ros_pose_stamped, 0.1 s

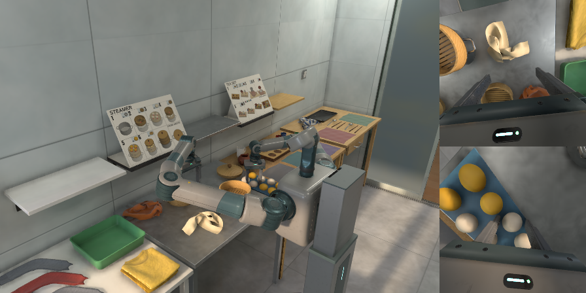R 564 -325 21, 0 1 -100, 68 73 1, 70. L 595 209 206, 0 0 -100, 0 100 0, 128. Base. Camera -549 1257 1126, 61 -68 -40, -74 -67 1
right_pose: {position: {x: 0.5639, y: -0.3254, z: 0.0205}, orientation: {x: -0.366, y: -0.931, z: -0.004, w: 0.002}}
right_gripper: {position: 0.0704}
left_pose: {position: {x: 0.5953, y: 0.2086, z: 0.2056}, orientation: {x: 0.001, y: -1.000, z: 0.000, w: 0.001}}
left_gripper: {position: 0.1280}
base: {forward: 0.0000, left: 0.0000, turn_left: 0.000}

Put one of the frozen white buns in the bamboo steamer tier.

right_pose: {position: {x: 0.5637, y: -0.3254, z: 0.0204}, orientation: {x: -0.366, y: -0.931, z: -0.004, w: 0.002}}
right_gripper: {position: 0.0674}
left_pose: {position: {x: 0.5953, y: 0.2086, z: 0.2057}, orientation: {x: 0.001, y: -1.000, z: 0.000, w: 0.001}}
base: {forward: 0.0000, left: -0.0001, turn_left: 0.000}
